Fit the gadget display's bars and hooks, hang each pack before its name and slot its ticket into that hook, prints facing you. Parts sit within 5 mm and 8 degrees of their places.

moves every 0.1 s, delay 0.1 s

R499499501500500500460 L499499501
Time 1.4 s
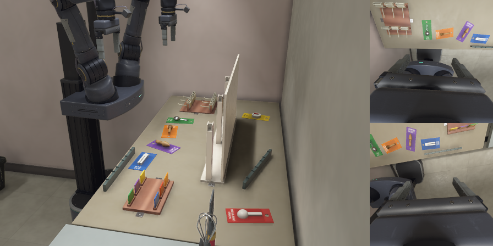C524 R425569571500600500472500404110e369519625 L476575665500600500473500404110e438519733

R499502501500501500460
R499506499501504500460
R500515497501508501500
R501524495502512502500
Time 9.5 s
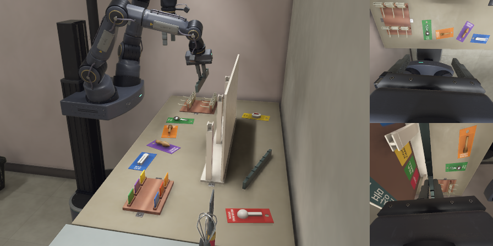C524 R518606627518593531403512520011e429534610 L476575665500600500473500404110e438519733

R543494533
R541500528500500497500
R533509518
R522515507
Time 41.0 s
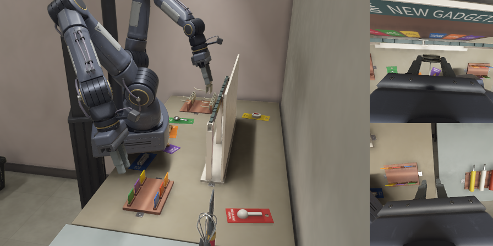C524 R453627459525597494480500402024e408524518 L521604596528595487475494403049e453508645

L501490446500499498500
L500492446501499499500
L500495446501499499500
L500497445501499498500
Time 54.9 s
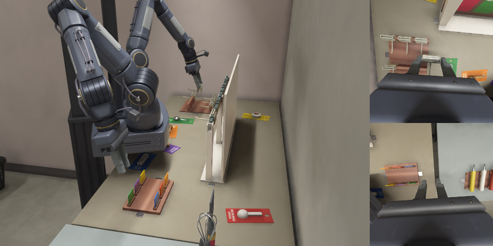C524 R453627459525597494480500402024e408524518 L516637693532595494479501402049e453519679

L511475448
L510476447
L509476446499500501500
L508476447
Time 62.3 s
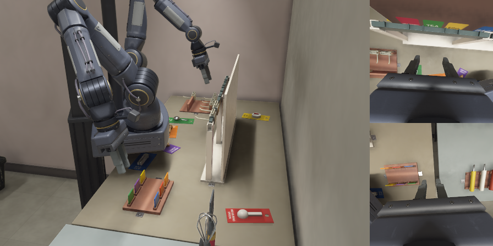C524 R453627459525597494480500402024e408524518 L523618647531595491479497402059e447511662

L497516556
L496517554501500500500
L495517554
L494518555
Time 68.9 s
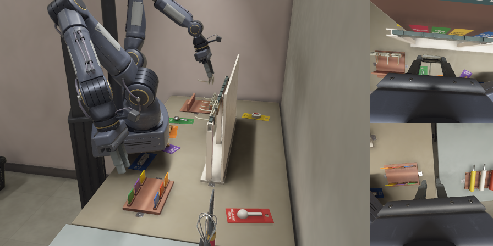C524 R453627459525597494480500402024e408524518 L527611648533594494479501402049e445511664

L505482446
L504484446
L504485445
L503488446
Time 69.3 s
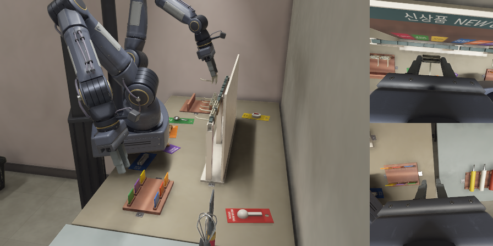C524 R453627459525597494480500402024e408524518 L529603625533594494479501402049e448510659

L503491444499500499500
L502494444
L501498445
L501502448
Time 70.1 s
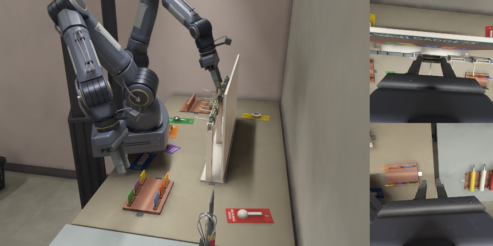C524 R453627459525597494480500402024e408524518 L531604586534594494479501402049e463510640

L499509501
hold
hold
hold
hold
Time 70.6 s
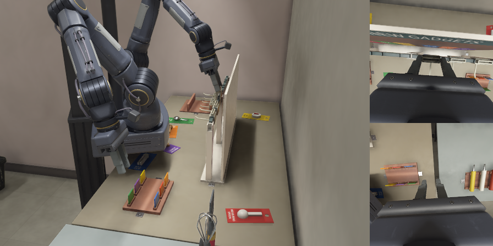C524 R453627459525597494480500402024e408524518 L531607585534594493479501402049e465511638

hold
L500499502
hold
L500500502
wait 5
L499500501
L499502502
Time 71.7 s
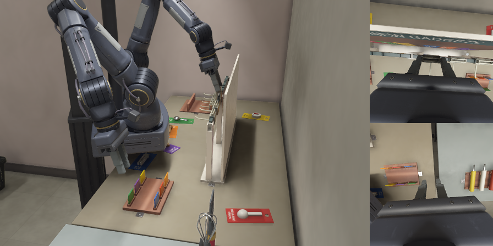C524 R453627459525597494480500402024e408524518 L531607586534594493479501402049e465511638

L499504502
L499506502
L499506501
L500505501
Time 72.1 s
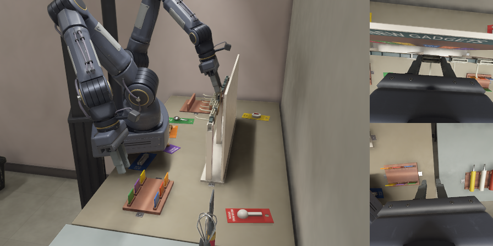C524 R453627459525597494480500402024e408524518 L530609586534594493479501402049e465511638

L500505501
L500505501
L499506501
L499506501
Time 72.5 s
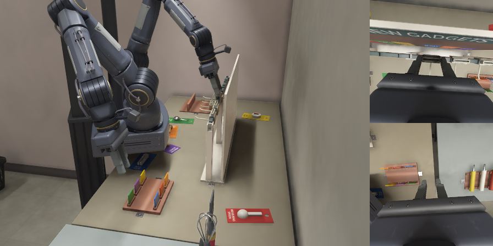C524 R453627459525597494480500402024e408524518 L531611586534594493479501402049e466512637

L499506501
L500505501
L500505501
L499505501
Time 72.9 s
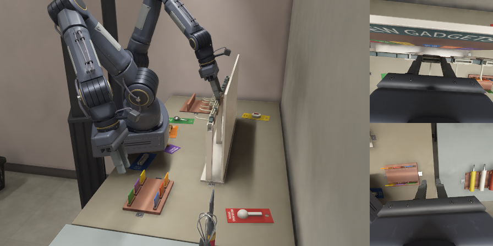C524 R453627459525597494480500402024e408524518 L530614586534594493479501402049e468512635

L499505501
hold
hold
hold
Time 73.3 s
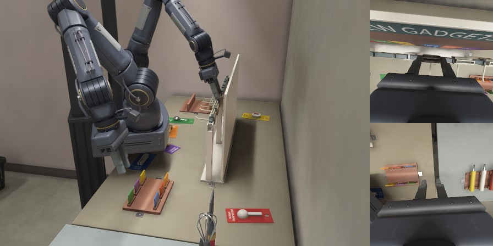C524 R453627459525597494480500402024e408524518 L530616586534594493479501402049e468512635

L499499501500500500510
hold
hold
hold
L500500501
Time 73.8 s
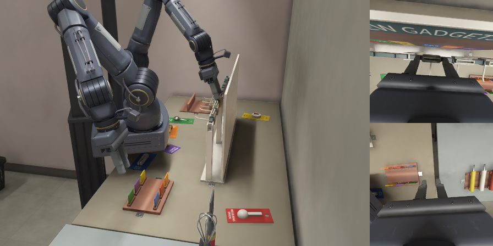C524 R453627459525597494480500402024e408524518 L530616586534594494479501402059e468512635

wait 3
L498495501
L496489502
L493482509
L492479519
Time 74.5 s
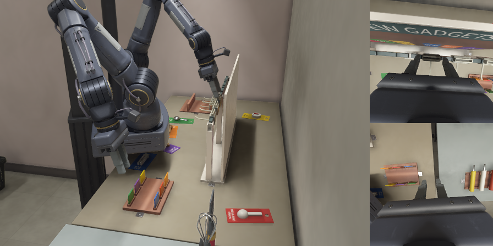C524 R453627459525597495480500402024e408524518 L529613587534594493479501402059e467512636

L494482534
L496489548
L498497556
L499503557
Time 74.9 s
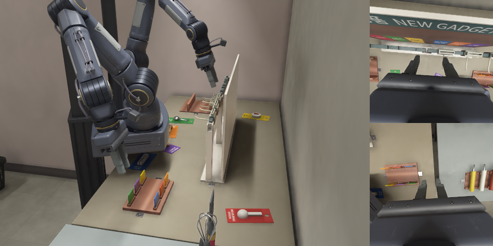C524 R453627459525597495480500402024e408524518 L527607602534594493479500402059e458510647

L500508558
L501512555
L502515557
L502516556
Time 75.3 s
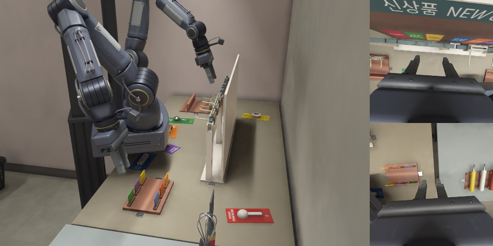C524 R453627459525597495480500402024e408524518 L528611625534594493479500402059e451510657

L502518555
L502520554
L503522554
L503522554
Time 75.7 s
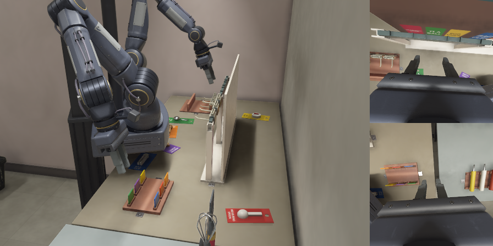C524 R453627459525597495480500402024e408524518 L528619648534594493479500402059e451512663

L503523552
L503525552
L504526551
L503527551
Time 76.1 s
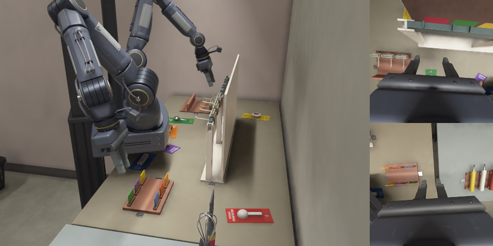C524 R453627459525597494480500402024e408524518 L530629670534594493479500402059e456516670

L503528550
L502529548
L502531546
L502534545
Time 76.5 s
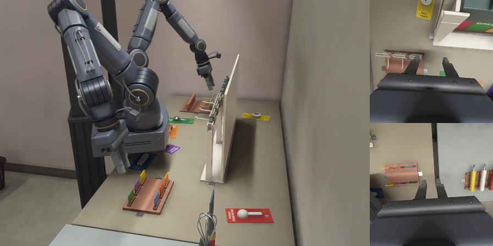C524 R453627459525597494480500402024e408524518 L531641690534594493479500402059e462524682

L502535535
L501536525
L501530512500499500500
L500521504
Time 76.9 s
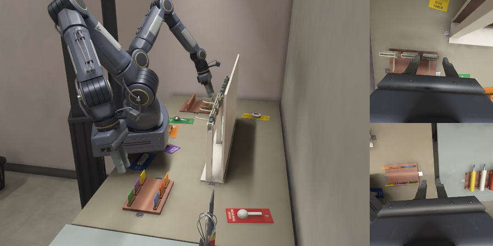C524 R453627459525597494480500402024e408524518 L532656704534594493479500402059e466537694

L500511500500500500500
hold
hold
hold
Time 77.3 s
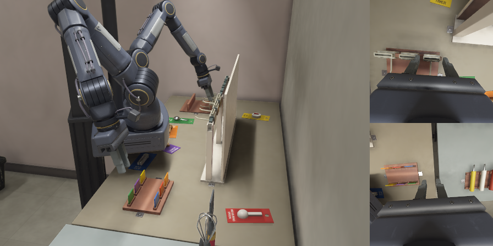C524 R453627459525597494480500402024e408524518 L532660704533594493479500402059e469541697

L499503498
L499508498
L500511498
L500510500
hold
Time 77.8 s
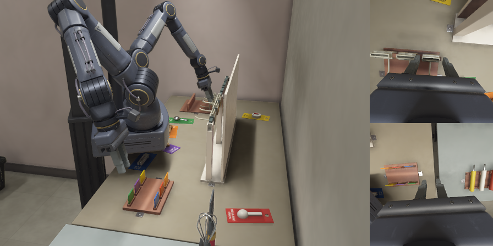C524 R453627459525597494480500402024e408524518 L532663703533594493479500402059e470543697

L499502500500500500471
hold
L500500499
hold
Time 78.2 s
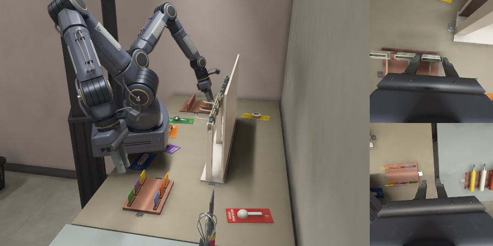C524 R453627459525597494480500402024e408524518 L532665703533594493479500402056e470544698

hold
L500500500
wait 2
L500494500
L500487500
L500475498
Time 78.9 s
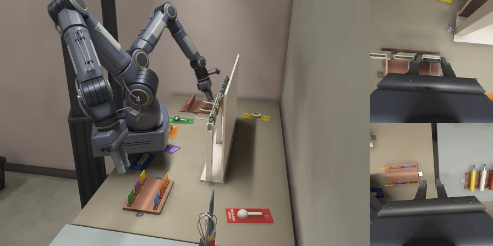C524 R453627459525597494480500402024e408524518 L532664703533594493479500402049e470544698

L499466494
L498462484
L498465472
L497466463
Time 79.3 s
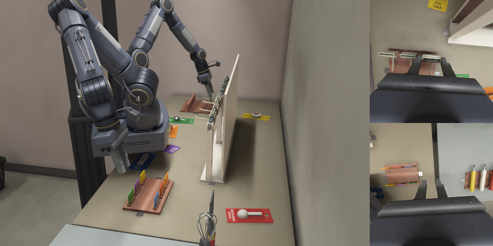C524 R453627459525597494480500402024e408524518 L532652701534594493479500402049e466535692

L497465459
L497465459
L498465458500500500500
L499465458
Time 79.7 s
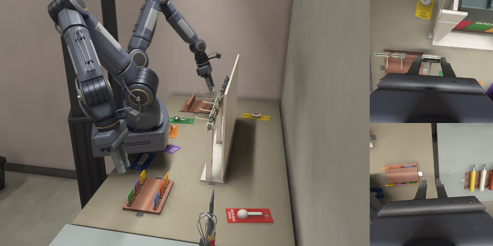C524 R453627459525597494480500402024e408524518 L531637685534594493480500402049e461523680

L500466458
L501466457
L501467457
L501467456
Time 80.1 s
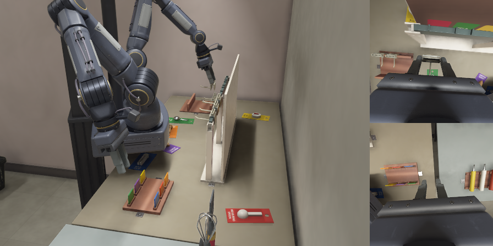C524 R453627459525597494480500402024e408524518 L531623667534594493480500402049e454515670

L502468456
L503469455
L504470454
L505474454
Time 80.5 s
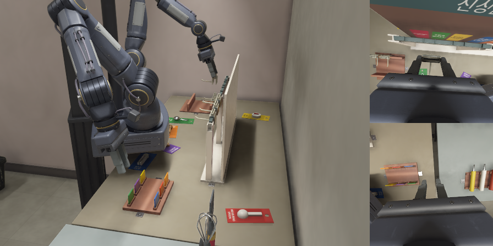C524 R453627459525597494480500402024e408524518 L531610648534594493480500402049e447512664

L507477452
L509486452
L510495454
L509506465
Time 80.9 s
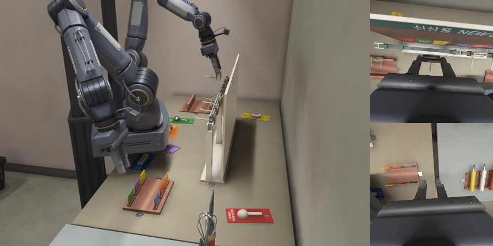C524 R453627459525597494480500402024e408524518 L534600628533594494480501402049e450511660

L507514477
L503517489
L500514497
L500507501
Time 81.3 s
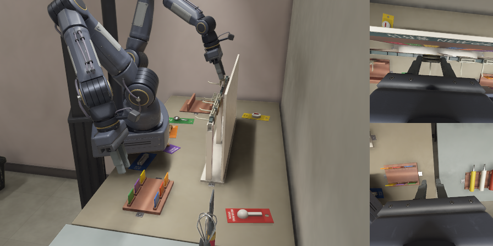C524 R453627459525597494480500402024e408524518 L537605617533594493480500402049e458511655

hold
hold
L499500500
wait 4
L500501501
L500503501500500501500
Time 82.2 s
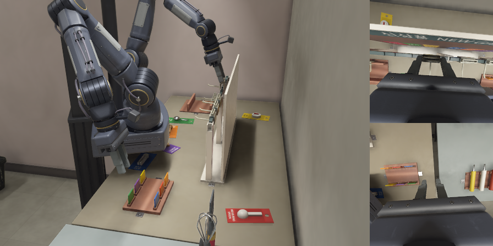C524 R453627459525597494480500402024e408524518 L537607617533594493479500402049e459511655

L499505501
L499505501
L499505501
L500505501
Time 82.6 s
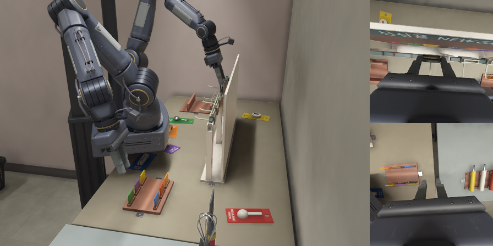C524 R453627459525597494480500402024e408524518 L537609617533594493479500402049e461512655

L500506501
L500506501
L499506501
L499505500
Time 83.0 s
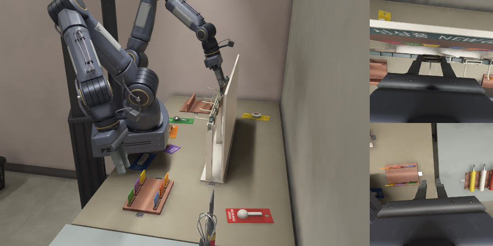C524 R453627459525597494480500402024e408524518 L537611618533594493479500402049e462512654

L499505500
L500505500
L500506501
L500506501
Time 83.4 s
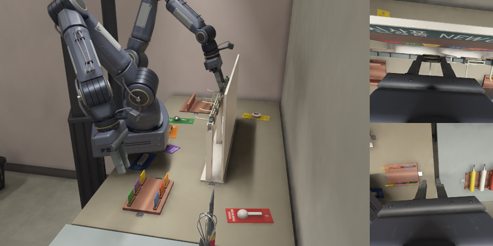C524 R453627459525597494480500402024e408524518 L537614617533594493479500402049e463512653

L499505501
hold
hold
hold
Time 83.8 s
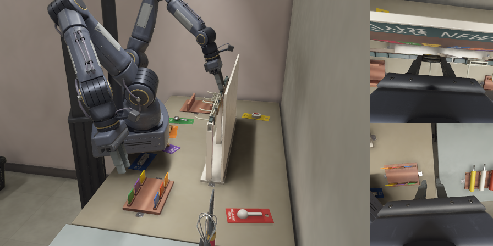C524 R453627459525597494480500402024e408524518 L537616618533594493479500402049e464513653

L500500500500501500510
hold
L500500501500500500500
hold
hold
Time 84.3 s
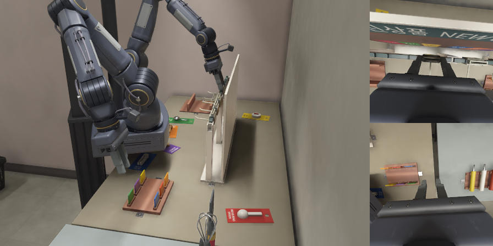C524 R453627459525597494480500402024e408524518 L537616617533594493479500402056e465513653

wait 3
L499498500
L497493501
L494487504
L491481512
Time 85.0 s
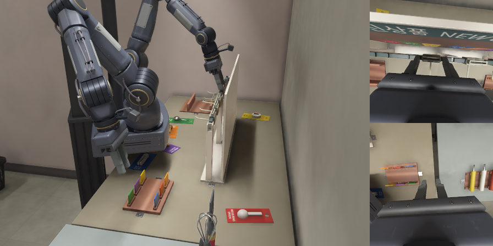C524 R453627459525597494480500402024e408524518 L537615618533594493479500402059e464512653

L490480523
L491489537
L493499548
L496507554
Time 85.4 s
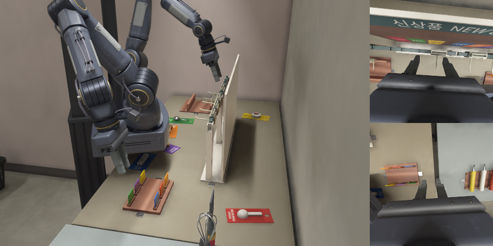C524 R453627459525597495480500402024e408524518 L533608626533594493479500402059e454511659

L498512555
L499517554
L500520554
L501521553
